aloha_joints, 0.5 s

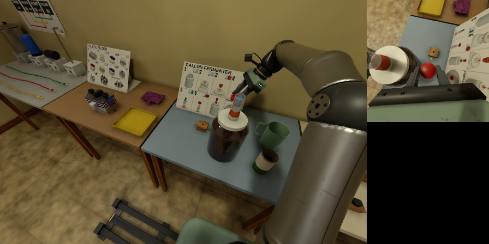R joints 2 32 13 69 23 85 -104, 591 166 266, -17 48 -86, 94 33 0, 40. Torso joints 397. Base. Camera 7 181 650, 64 27 -72, 39 -92 0
[0.039, 0.562, 0.227, 1.212, 0.410, 1.490, -1.808, 0.37, 0.397, 0.000, 0.000, 0.000]

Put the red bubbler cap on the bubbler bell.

[0.060, 0.305, 0.208, 1.285, 0.484, 1.561, -1.584, 0.28, 0.396, 0.000, 0.000, 0.000]
